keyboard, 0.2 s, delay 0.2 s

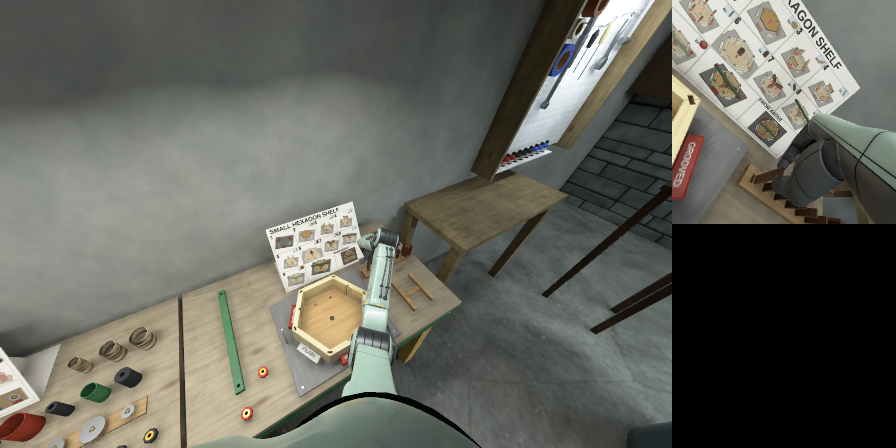R 147 779 636, 22 98 4, -43 6 90, 0, tips 20 42 148, 22 70 149, 8 52 84, -13 48 75. Base. Head 28 42. Camera 902, 0 67 74, 100 0 0

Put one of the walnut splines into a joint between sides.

> a4 r27 s32 i1 e6 middle 0 0 -2 ring 0 1 -2
